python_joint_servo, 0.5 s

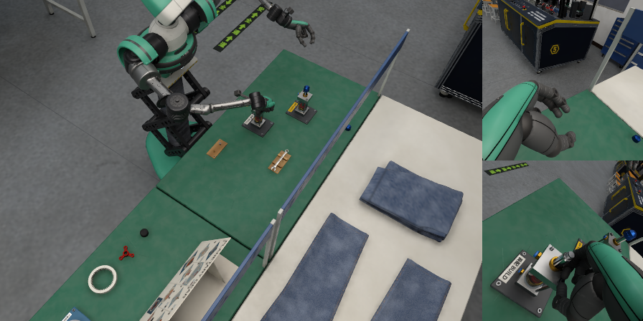R joints 87 19 -88 70 111 -62 -52, 524 45 127, -1 -1 -100, -8 100 -1, 0, tips 18 35 106, 19 56 108, 6 44 70, -10 41 62, -21 39 56. L joints 58 99 -55 121 41 -53 131, 525 454 270, 70 -26 -67, -34 -94 1, 30, tips 15 -24 124, 24 -69 125, 6 -70 125, -10 -40 66, -21 -40 59. Torso joints 271. Base. Camera 1119 -1020 1574, -30 46 -84, 82 57 2
right.servo_j([1.512, 0.340, -1.533, 1.223, 1.932, -1.080, -0.905])
right.gripper.move(0.000)
right.move_thumb(0.018, 0.035, 0.106)
right.move_index(0.019, 0.056, 0.108)
right.move_middle(0.006, 0.044, 0.070)
right.move_ring(-0.010, 0.041, 0.062)
right.move_little(-0.021, 0.039, 0.056)
left.servo_j([1.017, 1.721, -0.966, 2.109, 0.716, -0.932, 2.288])
left.gripper.move(0.030)
left.move_thumb(0.015, -0.024, 0.124)
left.move_index(0.024, -0.069, 0.125)
left.move_middle(0.006, -0.070, 0.125)
left.move_ring(-0.010, -0.040, 0.066)
left.move_little(-0.021, -0.040, 0.059)
torso.move(0.271)
base.move(0.000, 0.000, 0.000)

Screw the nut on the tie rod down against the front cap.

right.servo_j([1.649, 0.468, -1.745, 1.579, 1.428, -0.760, 0.211])
right.move_thumb(0.019, 0.043, 0.102)
right.move_index(0.021, 0.048, 0.103)
right.move_middle(0.006, 0.044, 0.067)
right.move_ring(-0.010, 0.042, 0.059)
right.move_little(-0.021, 0.041, 0.054)
left.servo_j([1.016, 1.719, -0.967, 2.107, 0.715, -0.932, 2.288])
left.move_thumb(0.014, -0.025, 0.124)
